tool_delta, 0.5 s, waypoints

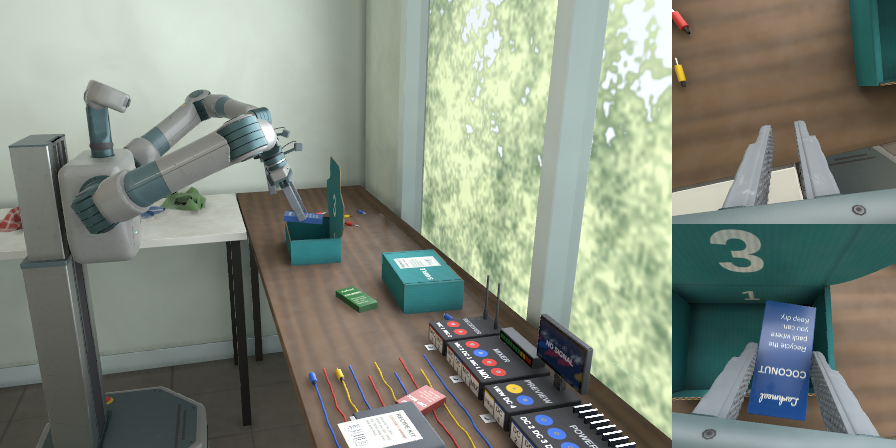R -112 510 1742, 42 91 -1, 0 -1 -100, 57. L -235 500 2022, 13 99 3, 16 1 -99, 24. Base. Camera 655, 0 30 95, 100 1 0

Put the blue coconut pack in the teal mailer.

R493408496510511485498 L500500500500502500500 B500500500
